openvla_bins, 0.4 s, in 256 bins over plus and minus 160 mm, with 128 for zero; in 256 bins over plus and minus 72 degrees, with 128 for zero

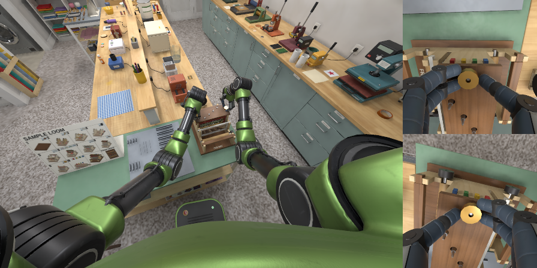R 166 -179 903, 0 53 85, 60 68 -42, 22, tips 0 -20 144, 12 18 146, -12 20 146. L -36 -124 868, 0 53 85, -23 -83 51, 22, tips 0 20 144, 12 -20 146, -12 -18 146. Base. Camera 899, 0 -52 -85

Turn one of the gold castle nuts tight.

128 129 128 128 83 54 4 128 146 121 128 113 123 128 113 123 128 128 128 128 83 54 0 128 112 122 128 142 124 128 142 123 128 128 128
